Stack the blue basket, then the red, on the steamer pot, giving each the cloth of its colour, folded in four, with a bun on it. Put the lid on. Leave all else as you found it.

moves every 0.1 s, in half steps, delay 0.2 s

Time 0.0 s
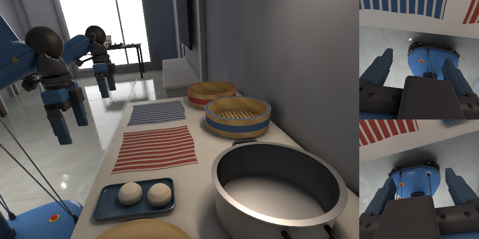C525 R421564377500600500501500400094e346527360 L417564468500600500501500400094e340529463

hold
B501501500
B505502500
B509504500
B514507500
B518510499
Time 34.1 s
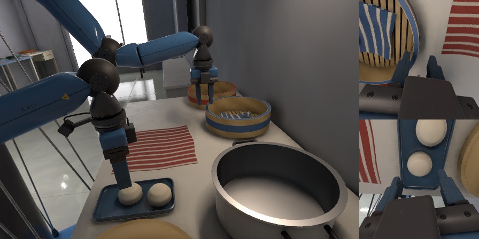C525 R459580349500600500533500406068e384532323 L516573438500600500400500496034e437519435

L502520500
L506542499
L504550500
L502550500
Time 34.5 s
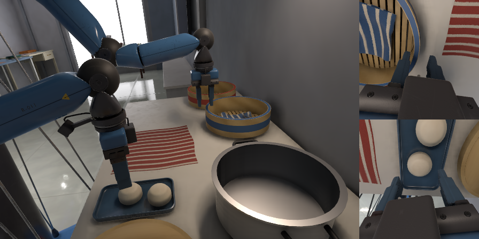C525 R459580349500600500533500406068e384532323 L517578438500600500400500496034e437518435

L500550500
L500544500
L498526500
hold
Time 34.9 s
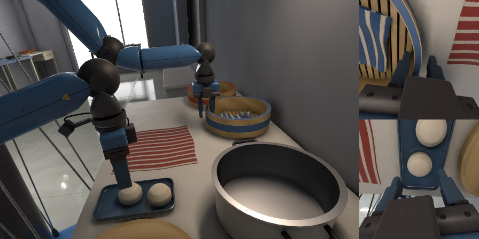C525 R459580349500600500533500406068e384532323 L517588438500600500400500496034e439518435

hold
L500498500500500500466
hold
hold
L500500500
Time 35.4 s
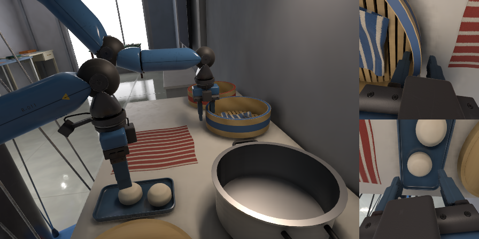C525 R459580349500600500533500406068e384532323 L517589438500600500400500496034e439518435

hold
hold
hold
hold
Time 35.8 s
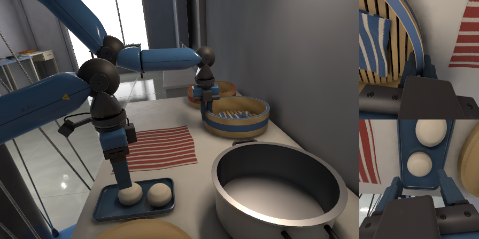C525 R459580349500600500533500406068e384532323 L517589438500600500400500497014e439518435

L500474496
L499446490
L500428470502506498500
R498498500 L496422448502512498500
L496422434500514498500
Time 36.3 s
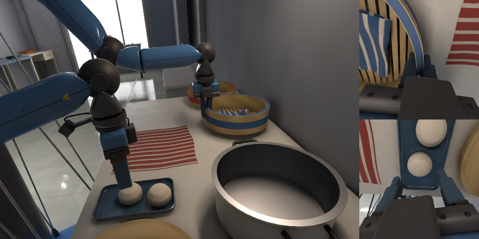C525 R459580349500600500533500406068e384533323 L517582436499600500400499497014e437518433

L495426428500514498500
L497432426500516498500
L497440422500516498500
L498462414498518498500
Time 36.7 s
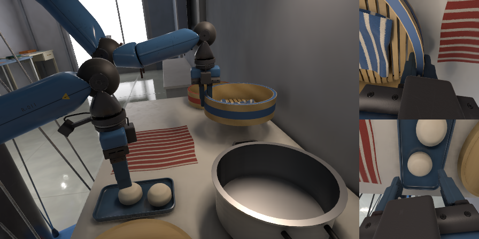C525 R459580349500600500533500406068e384532323 L516566422499600501400499507014e438518427

L499482405498520498500
L498492402500520498500
L498494400500520498500
L498496400498520496500
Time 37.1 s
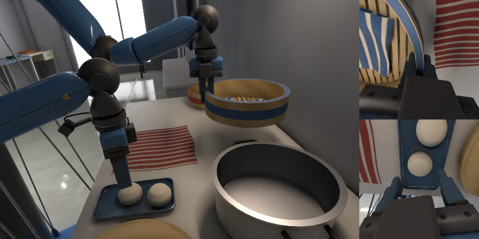C525 R459580349500600500533500406068e384532323 L515559402499600500402499521014e440516419

L498498402498520496500
L498498403500518498500
L498496403500518498500
L498496402498520496500
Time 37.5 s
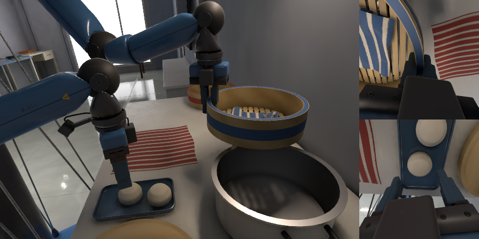C525 R459580349500600500533500406068e384532323 L515560381499600500407499536014e443511409

L498496403498520496500
L499496407498518498500
L498496420498516498500
L498496454498510496500
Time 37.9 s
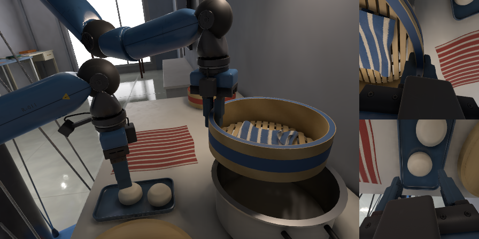C525 R459580349500600500533500406068e384532323 L514559359499600501413499550014e447502398

L500496486
hold
L500498502
hold
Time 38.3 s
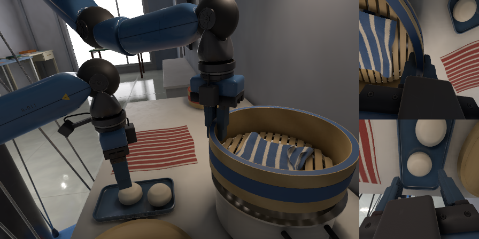C525 R459580349500600500533500406068e384532323 L514559351499600500416499555014e447499394

hold
hold
R504518500506502485500 L503512494497500494500
R508536499509502473500 L505524491495500493500
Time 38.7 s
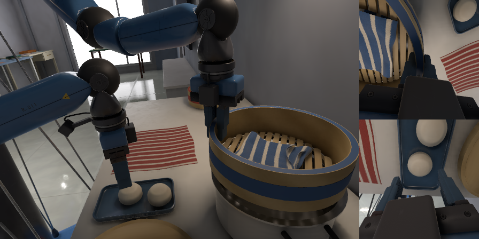C525 R459580349500600500533500406068e384532323 L514559351499600500416499555014e447500394

R502542498506502479500 L501522494
R500544500 L502514496
R500544500 L502512498
R500540500 L502514500
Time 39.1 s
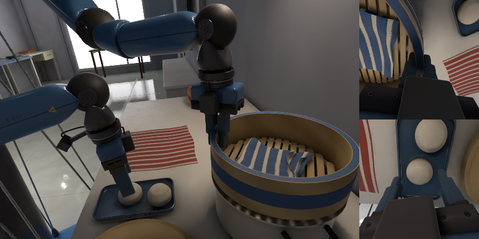C525 R460588348513599504532500405068e377532320 L515564350502600499416502555014e447500394

R498524500
L500500500
hold
R500498500500500500479 L500502500500500500518
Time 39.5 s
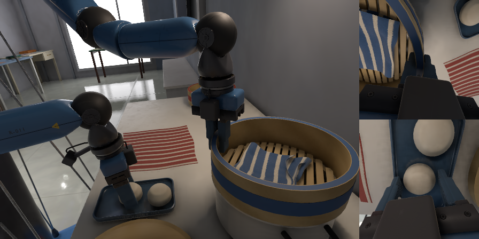C525 R460595349513599504532500405068e377532320 L515566349502600499416502555014e447500394

L500502500
hold
R500500500
hold
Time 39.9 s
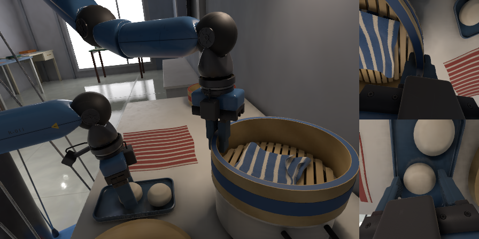C525 R460595349513599504532500405068e377532320 L515566349501600499416502555019e448499394

hold
hold
hold
hold
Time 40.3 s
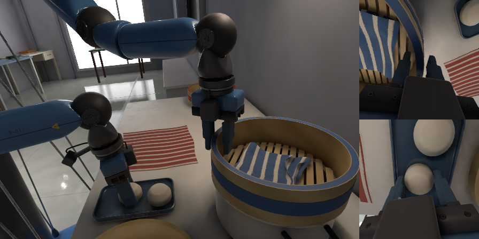C525 R460595349513599504532500405049e377532320 L515566349502600499416502555032e447499394

hold
R500494500 L500468500
R500488500 L498436502
R500476500 L488424518500496500500
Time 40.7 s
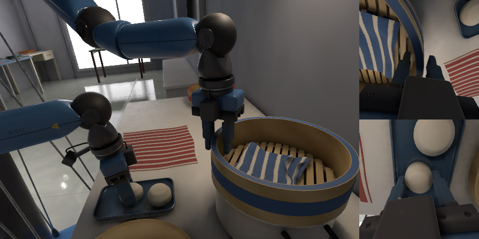C525 R460594349513599504532500405048e377532320 L515564349502600499416502555032e447500394

R500462500 L476430537500492500500
R500436502 L461460563500488500500
R506414501500502500500 L452496582500482502500
R532412496500506500500 L446526587498480498500
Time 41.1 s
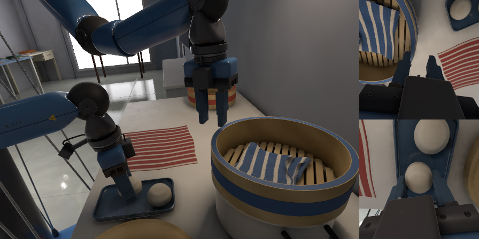C525 R460585348513599504532500405048e377532320 L510550357503600498413503550032e442508399

R559422489500508500500 L448540585495482493503
R575428487500508498500 L450546585497482494500
R579430486502508496500 L452546582500480500500
R579430484503510490500 L449546581500480502500
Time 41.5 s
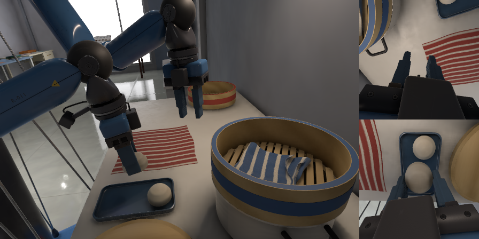C525 R471568347514599504527500404048e388533324 L499557376507600496407508537032e427522413

R579432484504510481500 L449546581502482504500
R579434486504508481500 L449546581503482508500
R583438486502508486500 L449544581505482509500
R591452483501508492500 L449544581503482508500
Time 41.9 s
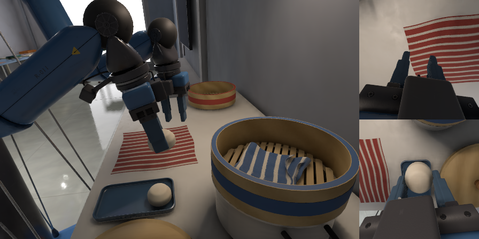C525 R488553344525597506520500402048e403532327 L488568393504600498403505523035e413529423

R597472482500508498500 L451546580502482504503
R603488482498510504500 L451546580502482502500
R603498482497510510500 L451544580500482502504
R602502480498508516500 L449544581500480500500
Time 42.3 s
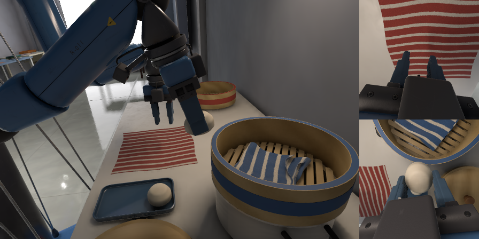C525 R509546340527596504514500401048e423526329 L477578411501600500400501510037e400532430

R601504482498508518500 L449546581502482500500
R593502483498508514500 L453544576502482502500
R577502485499506506500 L458538568500484502500
R545502492 L475522539
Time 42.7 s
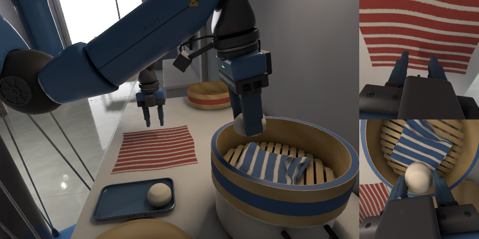C525 R531547336514599501508500400048e447513329 L466587429500600499400500495039e386533433

L492506513502498500500
R498500500500500500500
hold
hold
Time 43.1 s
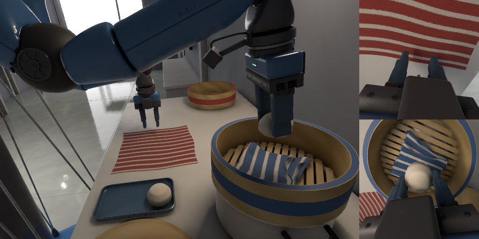C525 R537547335514599501506500400048e452509329 L463590434500600500400500491039e383533432

hold
hold
R500524500
R502550500
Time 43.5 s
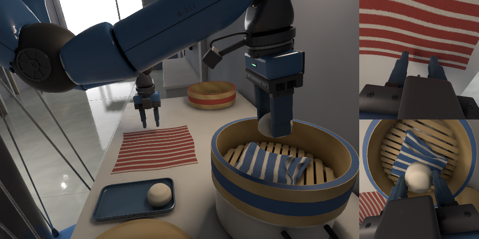C525 R537547335514599501506500400048e452509329 L463590434500600500400500491039e383533433

R502566500
R502566500
R500554500
R500536500
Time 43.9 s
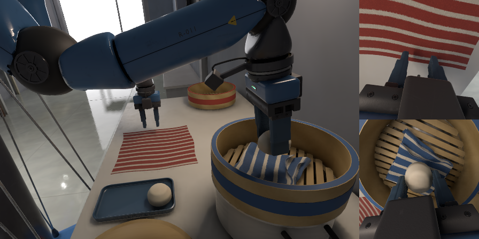C525 R537560335513599501506500400048e450510329 L463590434500600500400500492039e383533433

R498528500
R498524500500500498520
R498514500
R500504500
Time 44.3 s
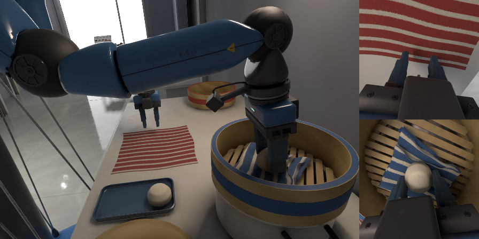C525 R537567335514599501506500400048e449511329 L463590434500600500400500492039e383533433

hold
hold
hold
hold
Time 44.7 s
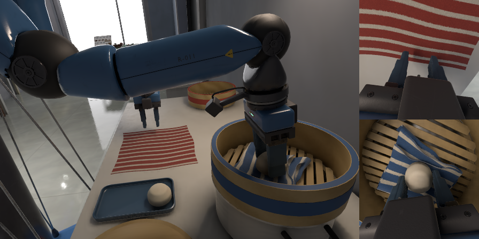C525 R537568335514599501506500400048e449511329 L463590434500600500400500492039e383533433

hold
hold
hold
R500500500
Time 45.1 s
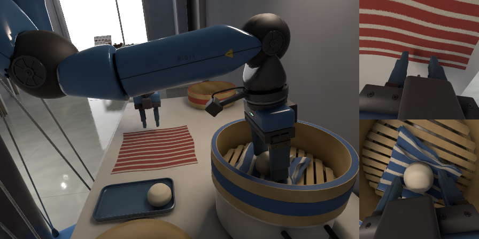C525 R537568335514599501506500400068e449511329 L463590434500600500400500492039e383533433

R500496500
R500490500
R500472500
R500446500
R489428507500496502497
R472424520500486502500
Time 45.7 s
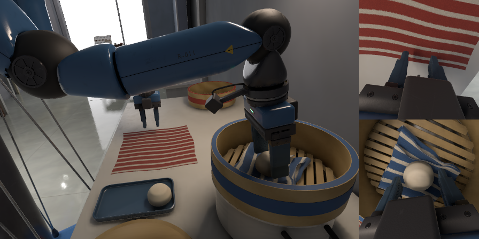C525 R537564335514599501506500400068e449511329 L463590434500600500400500492039e383533433

R448442535498472500500
R423472550496458500500
R410492559496452497497
R407496564497450488500
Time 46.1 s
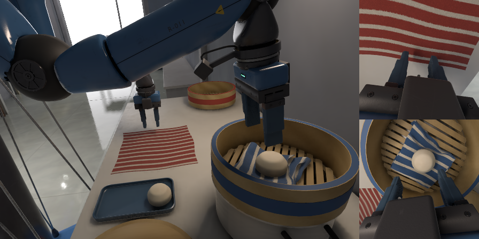C525 R529550340514599502521499402065e443516331 L463590434500600500400500492039e383533433

R405500564498450486497
R407506562497450488500
R410522559495448495497
R416544557493446507500
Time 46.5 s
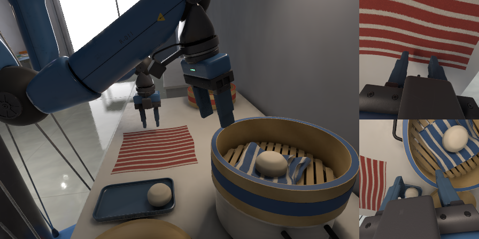C525 R509549354521598506555493417059e424526334 L463590434500600500400500492039e383533433

R426562551488448516497
R433574546487450522500
R437580542489450522497
R437580542492450515500
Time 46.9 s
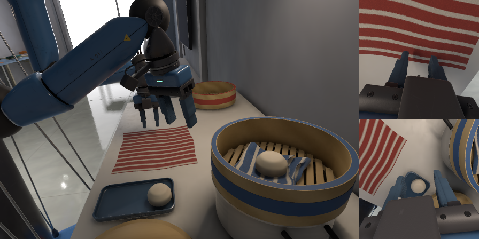C525 R492559365513599505583492445053e414529335 L463590434500600500400500492039e383533433

R437580542495450507497
R436578540497452504500
R438576540497454504497
R444570537498456502500
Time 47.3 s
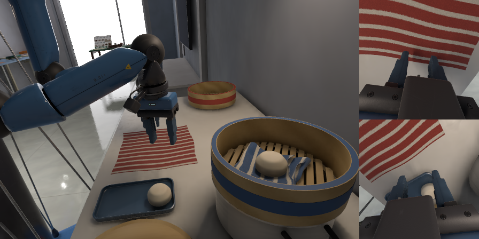C525 R478577374502600501598498481047e407531335 L463590434500600500400500492039e383533433

R461550527500468500497
R481524512500486500500
R496504502
hold
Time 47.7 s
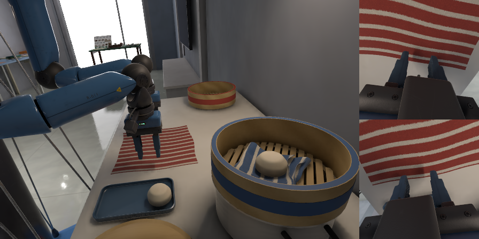C525 R468590381500600500600500508041e403531334 L463590434500600500400500492039e383533433

hold
hold
R510520499500498500500 L507520507500498500500
R520538496500496500500 L512538513500496500500
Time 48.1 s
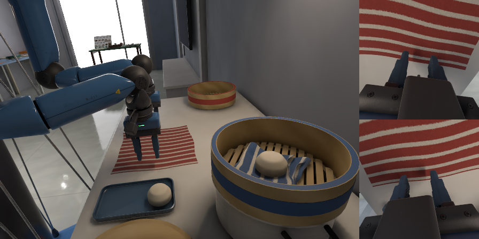C525 R468590381500600500600500509041e403531334 L463590434500600500400500492039e383533433

R518538496 L509538509
R508526499 L504526503
R500512500 L502512500
R498502500500500500460 L498502500500500498461
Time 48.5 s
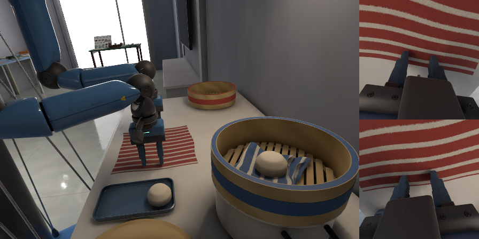C525 R471597381500600500599500510041e405531335 L465597436499600500401499490039e385533432

L498502500
R500504500 L500504500
hold
hold
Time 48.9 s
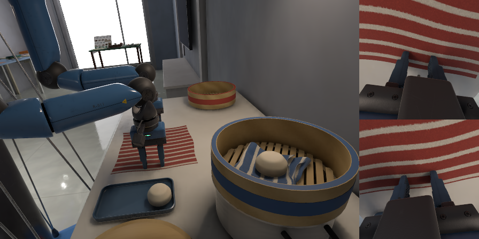C525 R471598381500600500599500510033e405531335 L465598436500600500401500490024e385533432

hold
hold
hold
hold
